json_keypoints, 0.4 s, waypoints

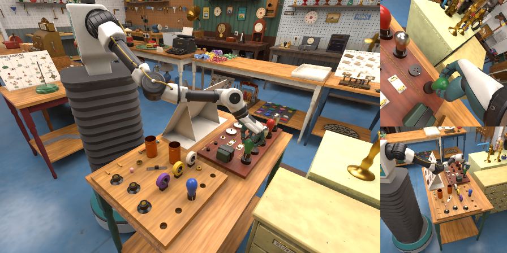R 434 -694 107, -2 0 -100, 64 -77 -1, 31, tips 15 22 125, 24 67 125, 6 69 125, -10 42 56, -22 42 51. Base. Camera -149 -1147 597, 45 73 -51, 86 -51 1
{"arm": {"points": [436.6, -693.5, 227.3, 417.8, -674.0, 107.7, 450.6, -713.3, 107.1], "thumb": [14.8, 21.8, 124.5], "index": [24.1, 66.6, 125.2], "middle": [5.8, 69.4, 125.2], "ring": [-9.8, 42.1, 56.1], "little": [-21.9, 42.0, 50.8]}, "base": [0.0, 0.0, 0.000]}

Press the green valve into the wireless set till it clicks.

{"arm": {"points": [436.7, -692.9, 218.5, 422.7, -679.1, 98.8, 445.9, -707.0, 98.3], "thumb": [15.8, 37.6, 121.3], "index": [23.0, 59.0, 123.2], "middle": [5.6, 61.7, 122.6], "ring": [-10.3, 41.6, 56.7], "little": [-21.4, 41.3, 51.3]}, "base": [0.0, 0.1, 0.000]}
